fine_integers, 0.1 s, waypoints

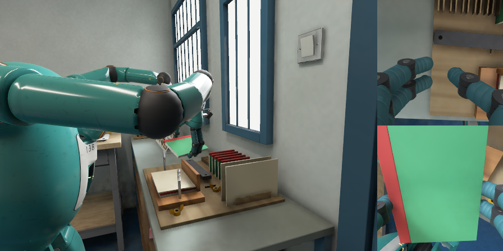R 448 -18 212, -17 38 -91, 38 -83 -42, 89, tips 0 -59 145, 12 48 147, -12 48 147. L 503 362 241, 26 1 -97, 5 -100 0, 16, tips 0 17 145, 12 -16 147, -12 -16 147. Base. Camera 285 -734 392, 24 96 -15, 97 -25 -4
44800,-1794,21167,-26543,-5811,1224,8938,0,-5879,14486,1152,4772,14658,-1151,4766,14671,50321,36186,24119,-31072,-838,-4115,1564,0,1698,14539,1152,-1565,14678,-1151,-1588,14668,0,0,0

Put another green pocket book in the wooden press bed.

44662,-1742,20770,-22736,-4992,2148,7505,0,-3889,14533,1151,3205,14585,-1151,3204,14602,50323,36099,24177,-31041,-1107,-4099,2045,0,2098,14539,1152,-1965,14678,-1151,-1988,14668,5,-35,5
